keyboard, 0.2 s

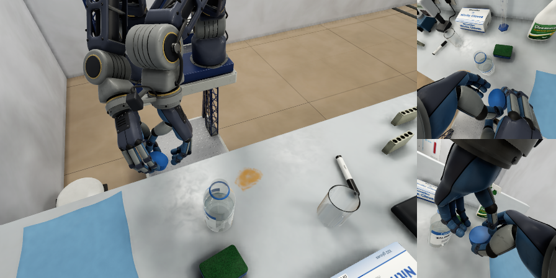R -128 416 314, 44 88 -18, 2 -21 -98, 39, tips 12 14 105, 18 66 105, 4 65 105, -10 60 102. L -108 402 317, -54 81 -21, -84 -52 13, 46, tips 13 -9 104, 18 -67 106, 3 -67 105, -10 -61 102. Camera 619, -2 75 66, 100 3 0

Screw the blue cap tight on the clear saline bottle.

R> x15 thumb 0 -5 1 index -1 2 0 L> d45 r8 w3 k8 e4 j1 z35 thumb 0 14 -1 index 0 -15 -1 middle 0 -17 0 ring 0 -19 1
